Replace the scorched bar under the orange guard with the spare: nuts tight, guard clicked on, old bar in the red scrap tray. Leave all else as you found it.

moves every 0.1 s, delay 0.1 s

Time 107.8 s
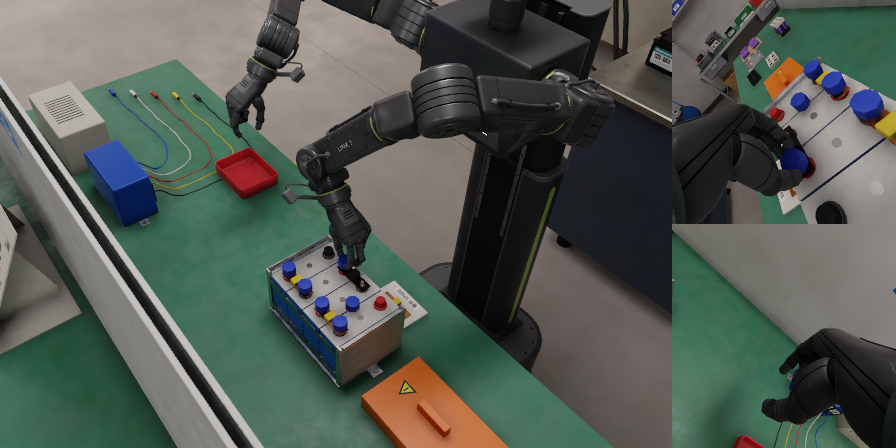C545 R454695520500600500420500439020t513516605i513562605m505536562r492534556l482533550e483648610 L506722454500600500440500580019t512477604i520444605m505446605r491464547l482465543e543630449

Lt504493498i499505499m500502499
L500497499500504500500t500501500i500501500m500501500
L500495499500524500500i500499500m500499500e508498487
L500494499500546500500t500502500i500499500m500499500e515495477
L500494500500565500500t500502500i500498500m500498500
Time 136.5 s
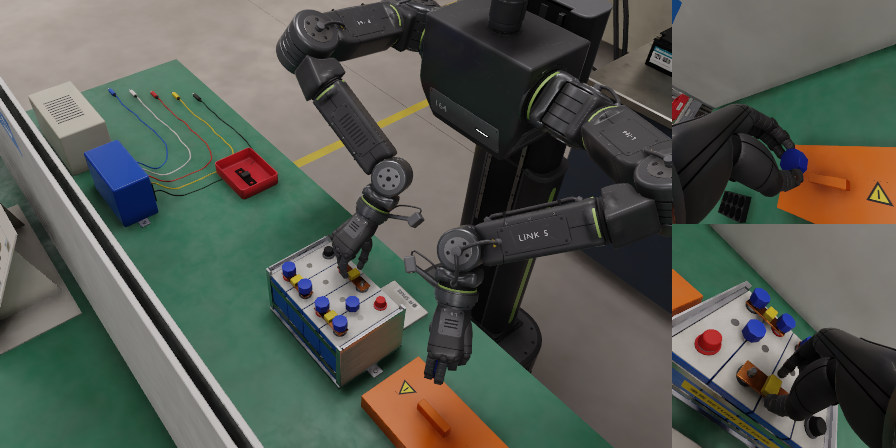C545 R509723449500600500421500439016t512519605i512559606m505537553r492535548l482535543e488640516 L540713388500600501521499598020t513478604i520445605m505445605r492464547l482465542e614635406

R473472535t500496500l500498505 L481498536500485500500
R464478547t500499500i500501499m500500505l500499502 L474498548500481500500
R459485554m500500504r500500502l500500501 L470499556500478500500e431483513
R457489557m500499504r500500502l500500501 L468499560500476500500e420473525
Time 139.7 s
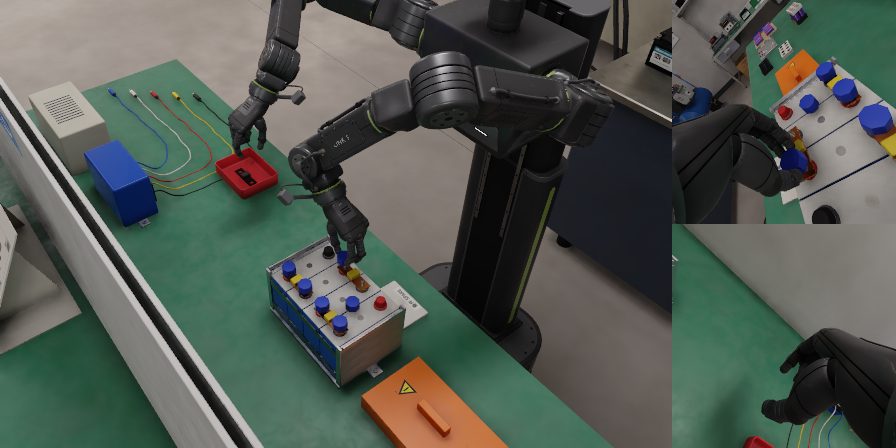C545 R454708520500600500421500439022t512515605i513563605m505536562r492534555l482533550e482650608 L505720454500600500430500572020t512477604i520444606m505444606r492464547l482465542e542627453

L504505500e499506497
L503505500e499508495
L502505500
L501505500t502486496i499508498m500508497
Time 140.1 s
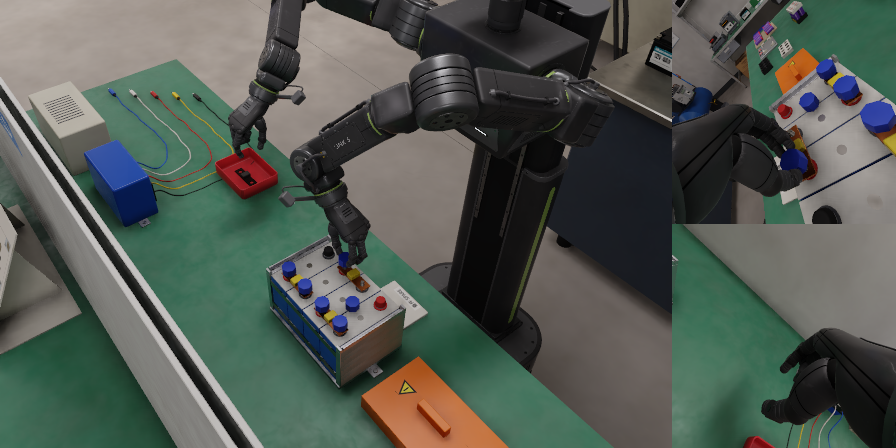C545 R454708520500600500421500439022t512515605i513563605m505536562r492534555l482533550e482650608 L506721454500600500430500571020t512477604i520444606m505444606r492464547l482465542e542629451

L501504500
hold
hold
L502501500500500500500
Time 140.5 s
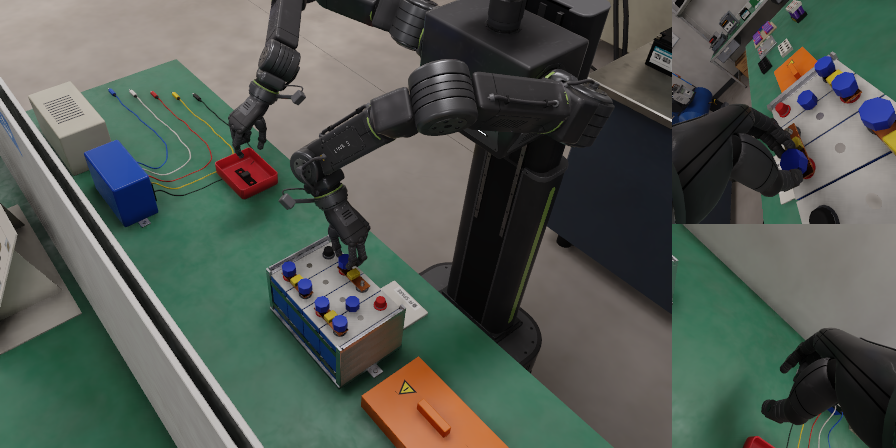C545 R454708520500600500421500439022t512515605i513563605m505536562r492534555l482533550e482650608 L506722454500600500430500571020t512478604i520445606m505445606r492464547l482465542e542630451

R501499499
hold
L501500500500504500500
L502501499500523500500e505502488
L502501499500545500500e511503476
L501501499500562500500e516498471
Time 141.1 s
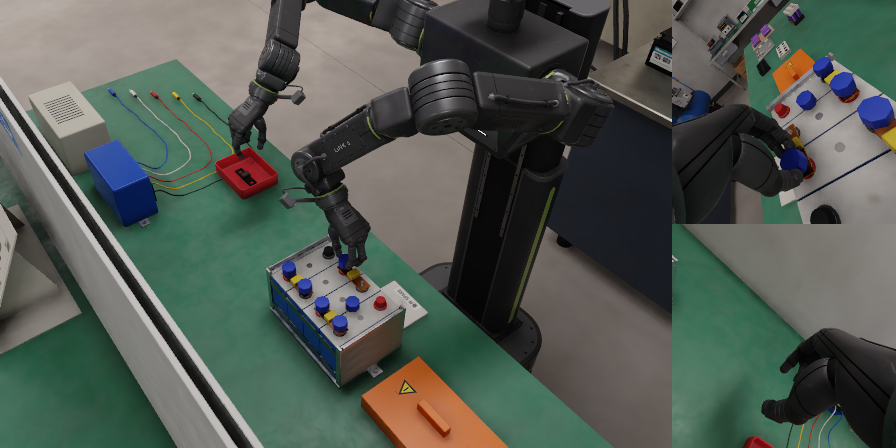C545 R454708520500600500421500439022t512515605i513563605m505536562r492534555l482533550e482650608 L506722454500600500439500579020t513478604i520445606m505445605r492464547l482465542e543629448

L501500499500571500500
L500500499500574500500e523488473
L501501500500576500500e530497460
L501501500500576500500e540513444
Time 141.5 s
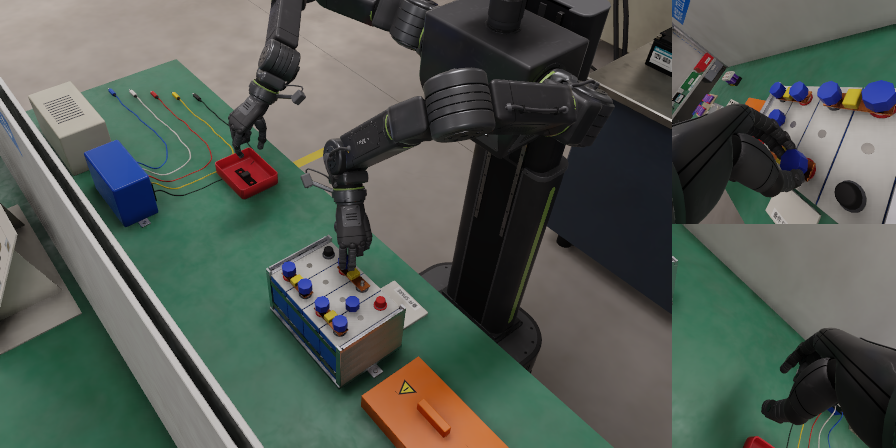C545 R454708520500600500421500439022t512515605i513563605m505536562r492534555l482533550e482650608 L506722453500600500508500600020t514479604i520446605m505446605r492464547l482465542e550627439

L501501501501576500500e549525435
L501501501501576500500e559536432
L501500501500576501500e564540438
L501500500500576502500e563535450
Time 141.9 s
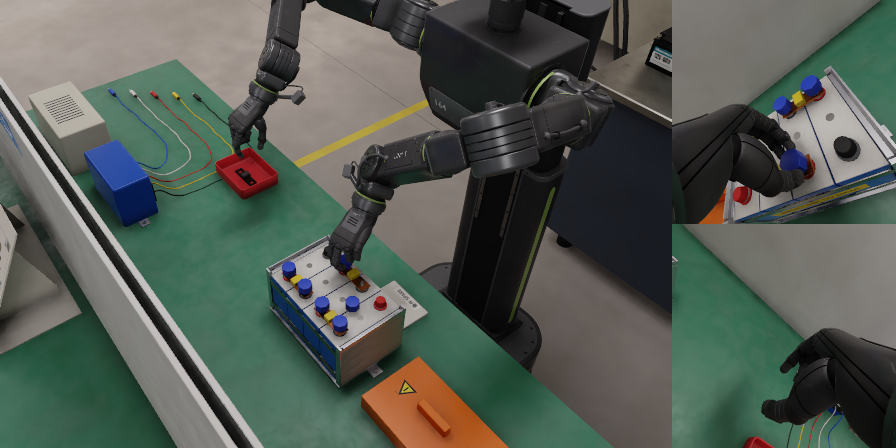C545 R454708519500600500421500439022t512515605i513563605m505536562r492534555l482533550e482650608 L505723454502600501578498562020t514478604i520446605m505446605r492464547l482465542e566635419

L502501500500574502500e554527464
L502501500500562502500e538516478
L501500500500548503500
L501500500501537502500
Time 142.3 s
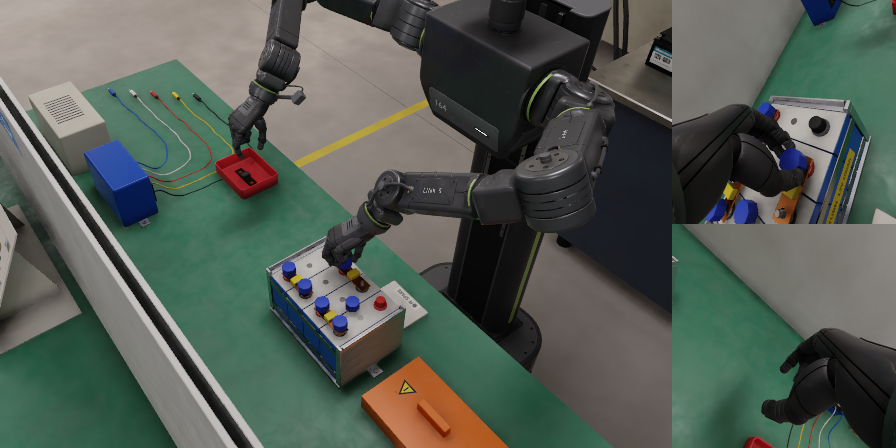C545 R454708520500600500421500439022t512515605i513563605m505536562r492534555l482533550e482650608 L505723454502600500600498492020t514478604i520445606m505445605r492464547l482465542e579641410

L501501500501531501500
L501501500501529501500e482466519
L500500499500528501500
L499500499500529502500
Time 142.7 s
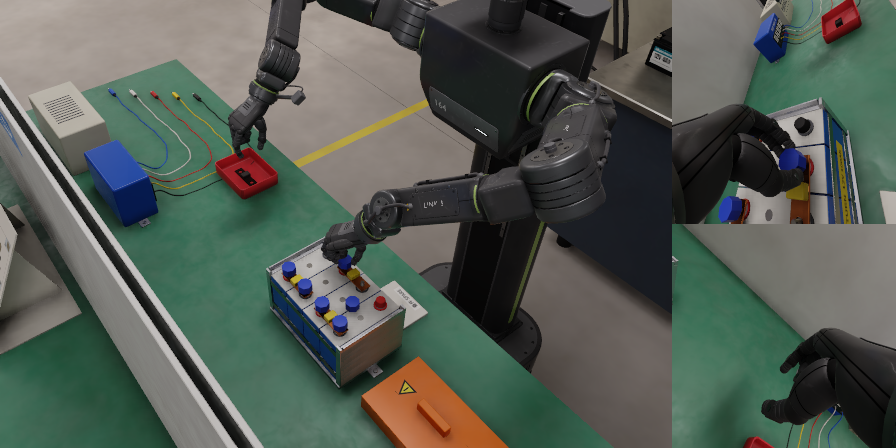C545 R454708520500600500421500439022t512515605i513563605m505536562r492534555l482533550e482650608 L506723454502600500591499458020t513477604i520445606m505445605r492464547l482465542e576633414

L499500500500530502500
L501500500501531501500e518558479
L501500499501533500500t498485496m500505498
L501501500501543500500
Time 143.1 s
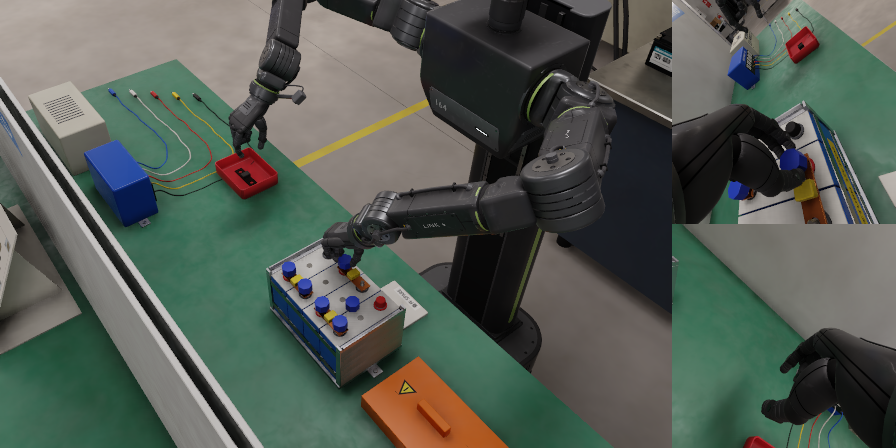C545 R455707520500600500421500439022t512515605i513563605m505536562r492534555l482533550e482650608 L505723454501600499573499432020t515478604i520446606m505446605r492464547l482465542e580646409

L501501500501556500500e483543504
L501501500501567500500
L501500501502573500500e457526521
L501501501502574500500e448508529
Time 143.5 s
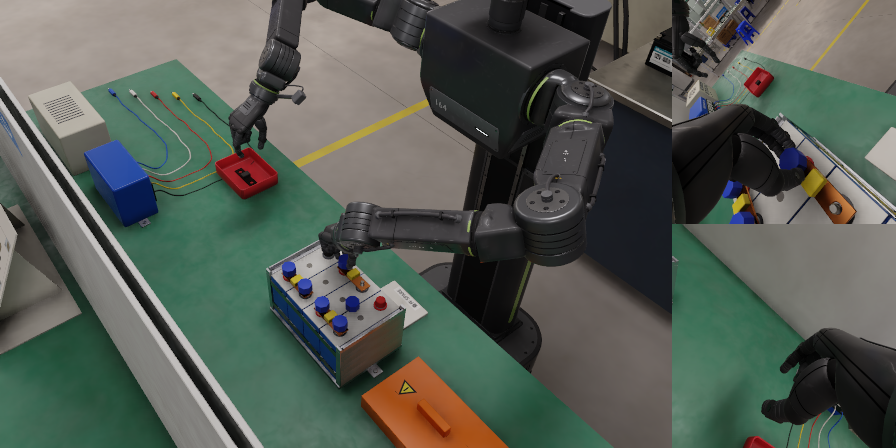C545 R455708520500600500421500439022t512515605i513563605m505536562r492534555l482533550e482650608 L505723454501600498523498403020t514477604i520445606m505445605r492464547l482465542e573658411

Re499499498 L502500502502573500500e441485538
L501500501502558500500e451474536
L501500501501536500500
hold
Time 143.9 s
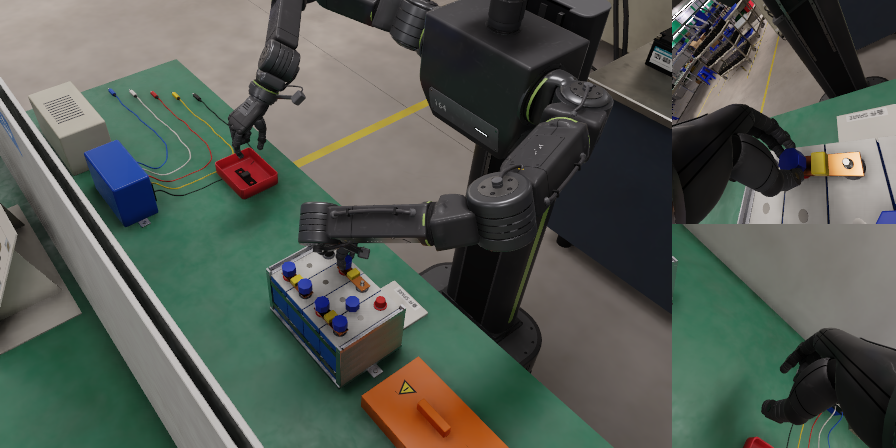C545 R454708520500600500421500439022t512515605i513563605m505536562r492534555l482533550e482650608 L505723454500600500453500412020t514478604i520445606m505445605r492464547l482465542e559653421

Lt497486496
hold
hold
L501500501t498487496
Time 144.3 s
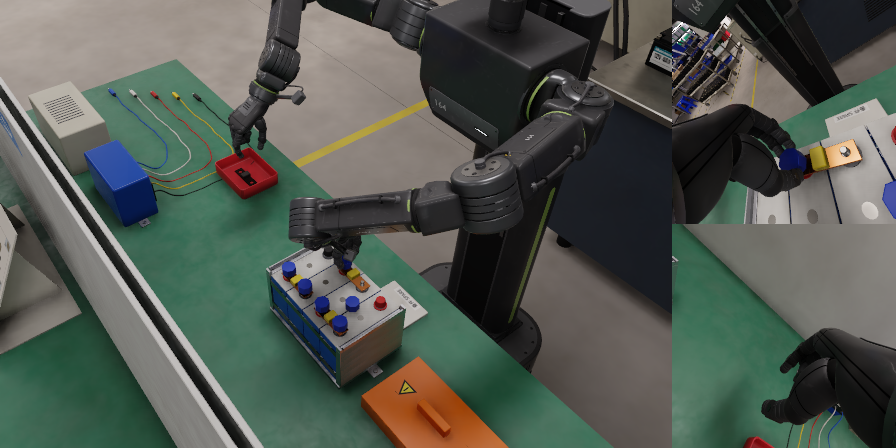C545 R454708520500600500421500439022t512515605i513563605m505536562r492534555l482533550e482650608 L506723454500600500446500416020t513477604i520445606m505445605r492464547l482465542e557652422

L501499501500497500500t499494499i499503499m500503499
L501496500500477500500t501500500i500499500m500499500e512495490
L501494500500453500500t500501500e532492477
L501494499500434500500t500501500i500498500m500498500e548499467
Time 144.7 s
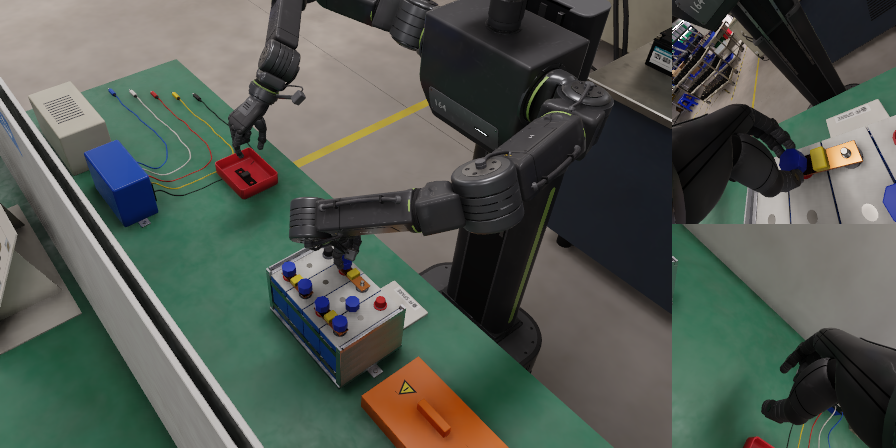C545 R454708520500600500421500439022t512515605i513563605m505536562r492534555l482533550e482650609 L505722454500600499456500410022t513479604i520444606m505444606r492464547l482465542e561650420

L502495499501426501500t500502500i500498500m500498500
L502496499501428501500t500504500i500497500m500496500
L502497500502434502500t500504500i500495500m500496500r500500503l500501503
L501497501502442502500t500502500r500501503
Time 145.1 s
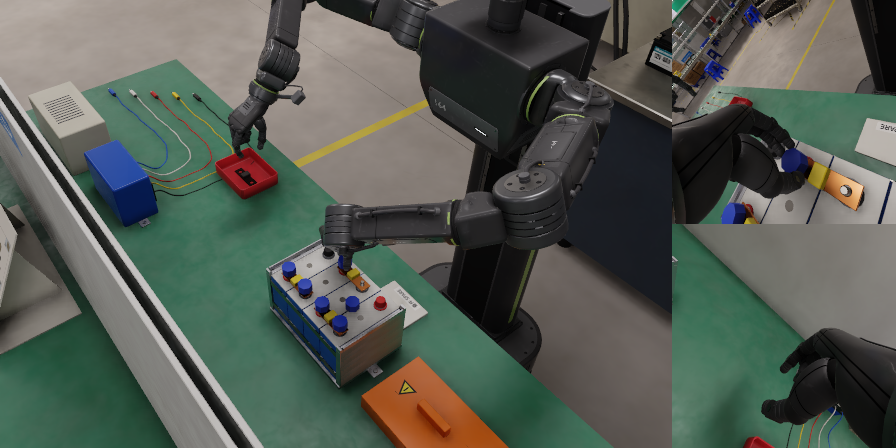C545 R454708520500600500421500439022t512515605i513563605m505536562r492534555l482533550e482650609 L506721453501600498530498405028t513482604i520441606m505440606r492464547l482465542e576647411

L501497501502450502500i500498500r500502506l500502505e515468500
L501498501501459501500r500501503l500501502e504468506
L501498502501468501500r500500503
L501499502501473501500r500500502l501500501e483458522
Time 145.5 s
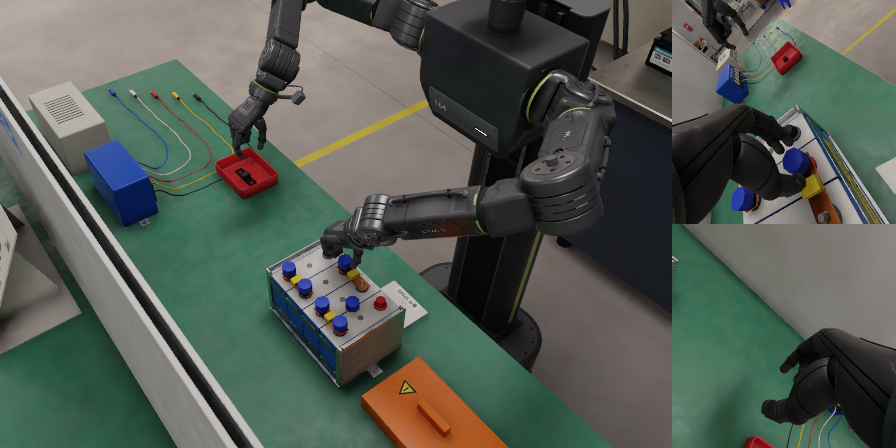C545 R454708520500600500421500439022t512515605i513563605m505536562r492534555l482533550e482650609 L505721453500600499575499433032t513483604i520438606m505439605r492466552l482467547e579637412

L502499502501477500500r500501502e480458526
L503499502501477499500r500500502
L503499502501477499500l500500501
L502499500501475500500r500500501l500500501
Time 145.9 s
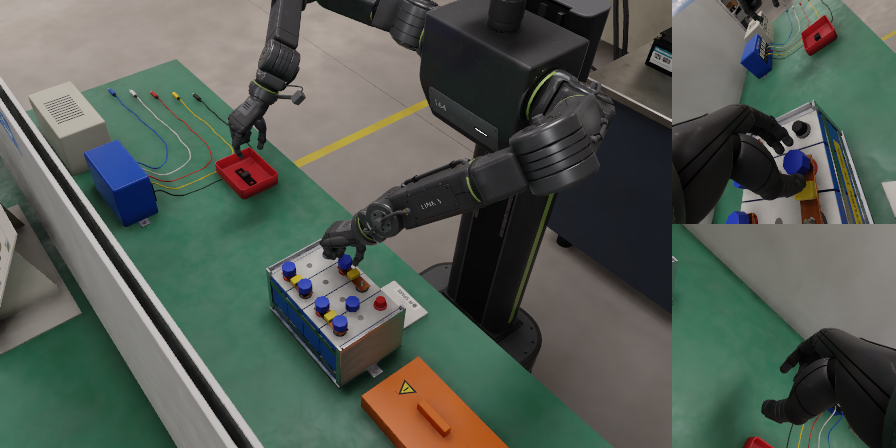C545 R454708520500600500421500439022t512515605i513563605m505536562r492534555l482533550e482650608 L506721454501600500589499455032t513483604i520438606m505439605r492466555l482467548e576629416

L500499498500470502500l500500501
L500499497499456502500l500500501e508540485
L499498499499441502500l500500501
L498497499500429502500l500500501e475529505
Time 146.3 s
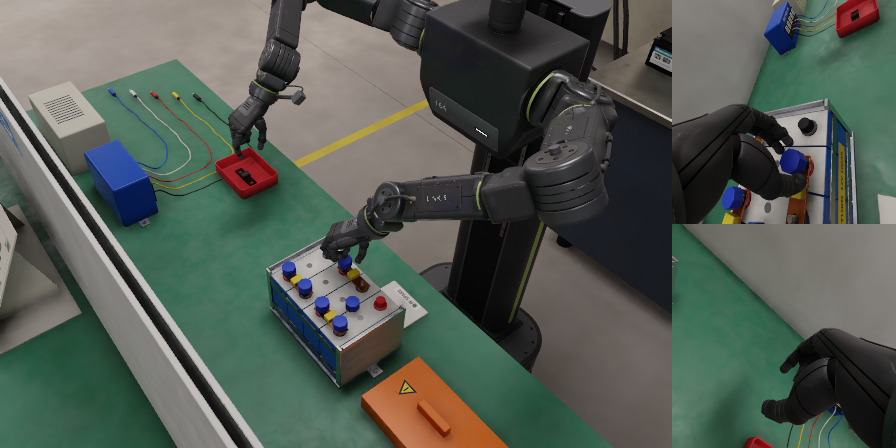C545 R454708519500600500421500439022t512515605i513563605m505536562r492534555l482533550e482650608 L506722454502600500599498489032t513483604i520438606m505439605r492466555l482467549e579641410

L499497500500423502500e457515518
L500498501500421502500e442489535
L501499501499421501500e433467554
L501499501498421500500e433453570
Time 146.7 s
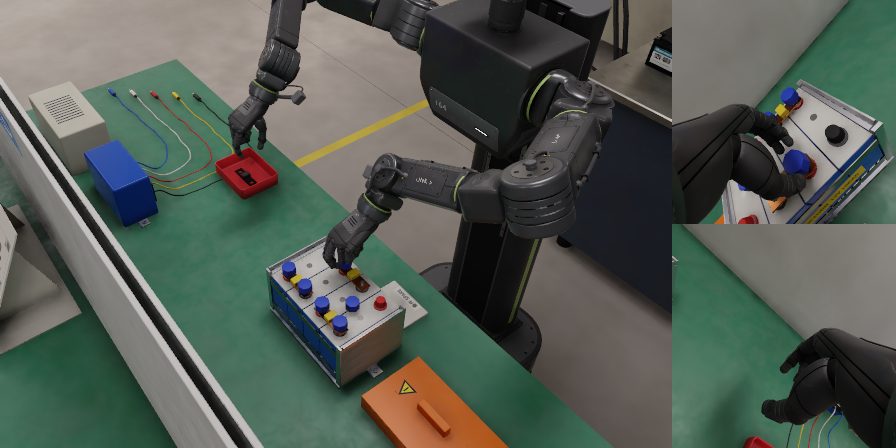C545 R454708520500600500421500439022t512515605i513563605m505536562r492534555l482533550e482650608 L506721454501600502576498565032t513483604i520438606m505439605r492466555l482467550e564641418

L502498500497420499500e439451580
L501498499497420500500e451465574
L501499499497419500500e461484562
L501501499498420500500e469497551
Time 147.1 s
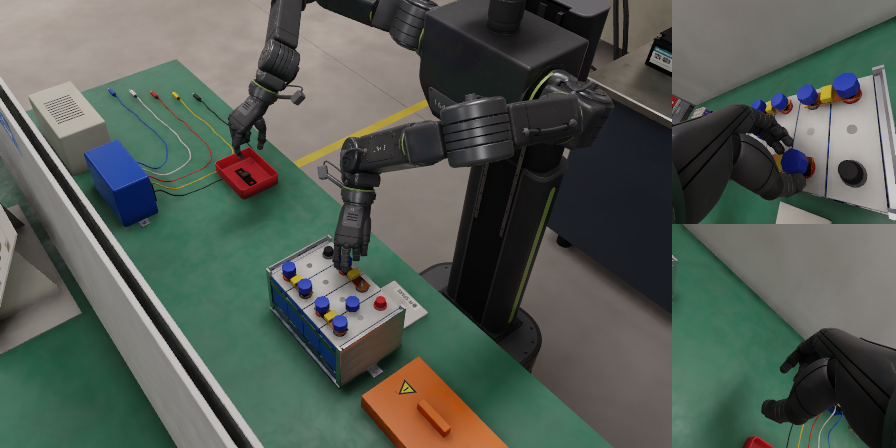C545 R454708520500600500421500439022t512515605i513563605m505536562r492534555l482533550e482650608 L506722454500600501501499600032t513483604i520438606m505439605r492466555l482467550e548629440

L501502500499427500500e476503541
L500501502500449500500
L500500502500472501500
Le496501508
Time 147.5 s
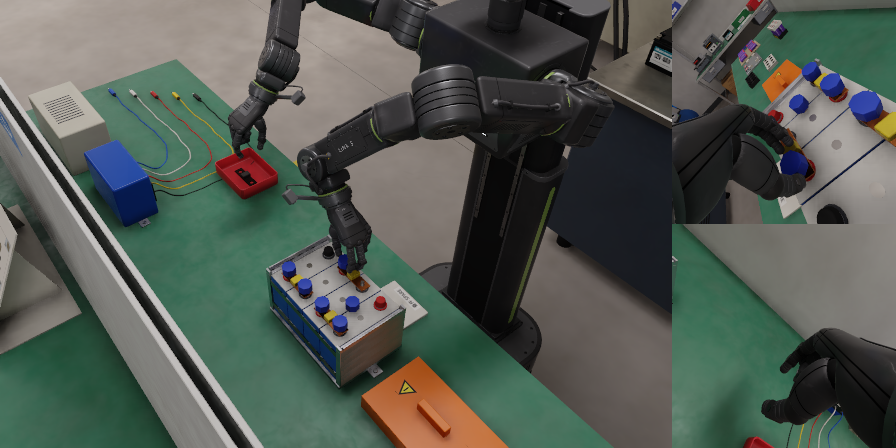C545 R454708520500600500421500439022t512515605i513563605m505536562r492534555l482533550e482650608 L506722454500600500434500575032t513483604i520438606m505439605r492466555l482467550e542630450

hold
hold
hold
hold
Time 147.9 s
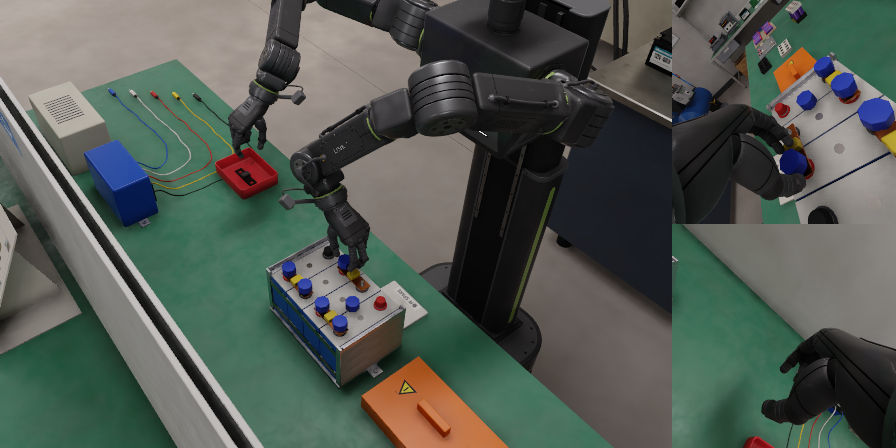C545 R454708520500600500421500439022t512515605i513563605m505536562r492534555l482533550e482650608 L506722454500600500430500572032t513483604i520438606m505439605r492466555l482467550e542630451

Lt500496500i500506500m500504500
Lt500495500i500507500m500505500
Li500507500m500505500
Lt500496500i500507500m500506500
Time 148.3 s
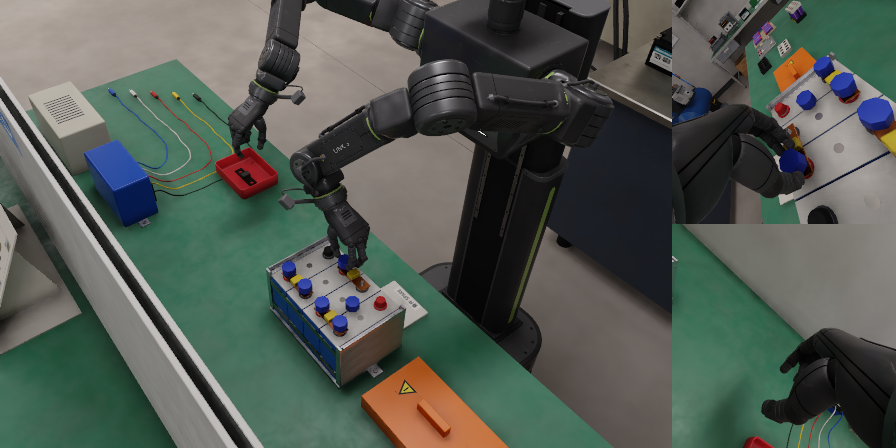C545 R454708520500600500421500439022t512515605i513563605m505536562r492534555l482533550e482650608 L505722454500600500430500572024t513480604i520444606m505443606r492466555l482467550e542630451

Lt500501500i499502499m500506500
Lt500498499i499504499m500501499
Lt500491498i499506498m500503498r500500499l500500499
Lt501485496i499508498m500505497r500500497l500500498
L501499501500507500500t501486497l501500498e500502497
